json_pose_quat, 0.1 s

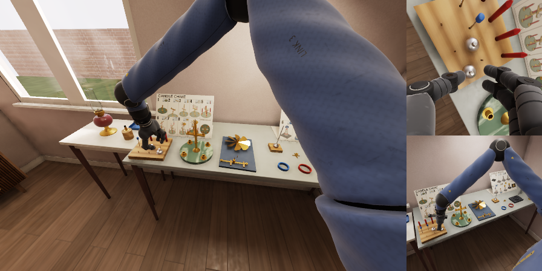R 777 177 904, 36 -2 -93, 72 -63 29, 31, tips 0 -27 176, 15 26 178, -15 26 178. Base. Head -7 34. Camera 144 -12 1375, 82 -10 -57, -12 -99 0
{"arm": {"position": [0.777, 0.177, 0.904], "rotation": [0.088, 0.887, 0.422, 0.164], "gripper": 0.031, "thumb": [0.000, -0.027, 0.176], "index": [0.015, 0.026, 0.178], "middle": [-0.015, 0.026, 0.178]}, "base": [0.000, 0.000, 0.000], "head": [-0.125, 0.600]}

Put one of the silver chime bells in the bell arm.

{"arm": {"position": [0.778, 0.177, 0.899], "thumb": [0.000, -0.028, 0.177]}}
